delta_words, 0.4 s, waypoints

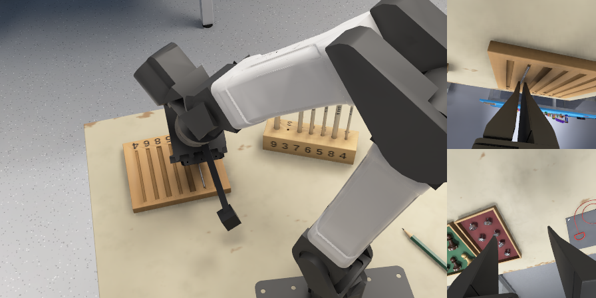R 686 513 621, 2 100 4, -100 3 -7, 75. L -65 623 536, -15 76 63, -97 -1 -23, 6. Camera 648, -3 75 67, 100 4 0

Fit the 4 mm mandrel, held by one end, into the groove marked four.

L right 33 up 33 near 14 tipnear 9 cw 15 tipleft 21 open 6
